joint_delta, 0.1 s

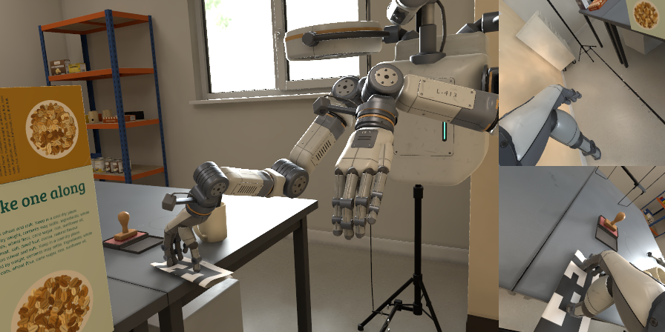R joints 33 25 1 70 -14 -101 81, 466 -445 757, 2 4 -100, -14 -99 -5, 72, tips 15 4 124, 21 90 125, 4 91 125, -13 90 122, -27 88 109. L joints 77 13 -68 87 42 -93 64, 531 -15 931, 0 0 -100, -100 0 0, 96, tips 15 12 123, 21 -106 124, 4 -106 125, -13 -107 122, -28 -104 102. Torso joints 502. Camera 1153 202 1136, -82 -54 -17, -54 84 -7

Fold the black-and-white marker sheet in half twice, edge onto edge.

R474500500532514507481499t500500500i501499500m499499502r500500500l499504499 L501499500497500500499500
